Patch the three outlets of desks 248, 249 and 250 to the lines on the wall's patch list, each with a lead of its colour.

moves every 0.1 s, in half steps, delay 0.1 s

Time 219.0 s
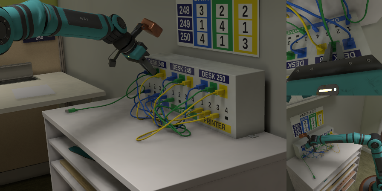C514 R502575646558576530453501588014

R496498495
R496498495502500499500
hold
hold
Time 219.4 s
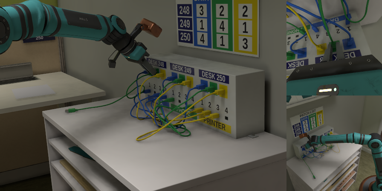C514 R502575646559575531453500588014

hold
hold
R499496496500500500500
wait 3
R499496496500500500512
hold
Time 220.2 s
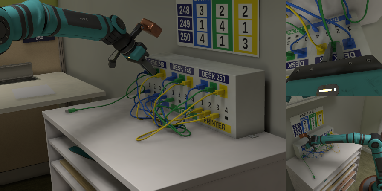C514 R502575646559575531453500588022

hold
R499498498
R494492496
R478478487
R451462475
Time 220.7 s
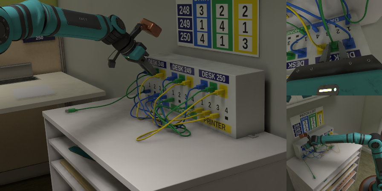C514 R501575645559575531453500588026

R416448460
R381444452
R353452447
R337468448501498502500
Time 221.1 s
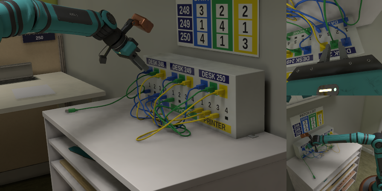C514 R487567640559574531453500588026

R327488456501494502500
R330504466500482500500
R343516478500458500500
R366522489501436497500
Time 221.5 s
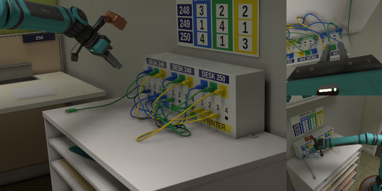C514 R464566635558574534449500586026

R392524496503420497500
R414524503506414498500
R432522505506414498500
R444520510506418500500
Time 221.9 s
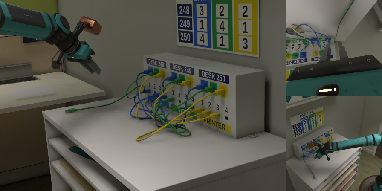C514 R448570634542573554420501561026

R452518509506422500500
R457518511506426500500
R462518512508426499500
R462518514508424499500
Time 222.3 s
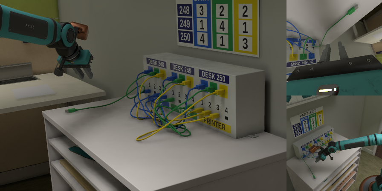C514 R440574636517572567403500525026

R464520517509420501500
R464522519509414501500
R467524520508410504500
R470524522508406504500
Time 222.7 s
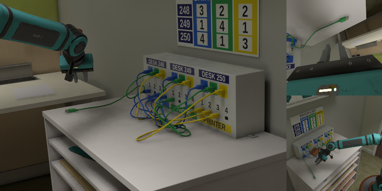C514 R433578639485570570402500479026

R471524521508406504500
R476526521508406505500
R478528521506406506500
R481528519506406506500
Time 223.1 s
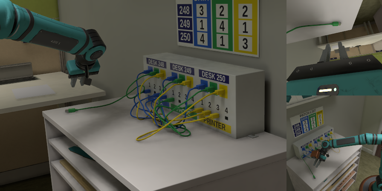C514 R429583642453567557423500436026

R485530518505406507500
R489528517505406507500
R493530515503406508500
R495530515501406508500
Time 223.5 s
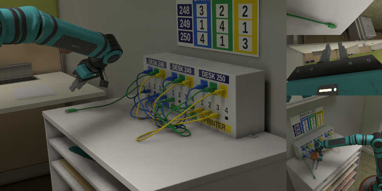C514 R427587644432565534455501410026

R497534514501408508500
R497536514501416508500
R496542512500428506500
R495544508499448504500
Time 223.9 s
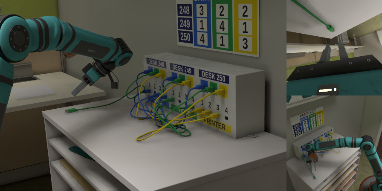C514 R426592647422563501500500400026

R493546505499468503500
R492534503499484503500
hold
hold
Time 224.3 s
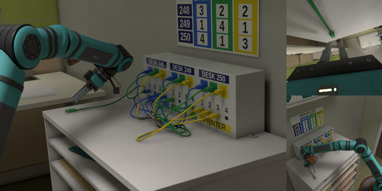C514 R425599648422561486518500402026

hold
hold
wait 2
R497512497
R492528496500498500500
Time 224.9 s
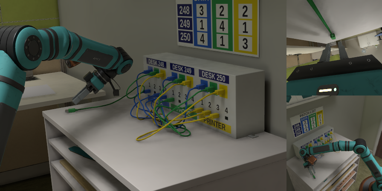C514 R424599648422561485518500402026

R490538495
R488540496
R492528495
R494516496
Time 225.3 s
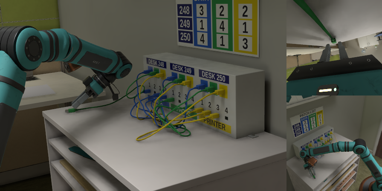C514 R423605648422561485519500402026

hold
hold
hold
R499498498500498500475
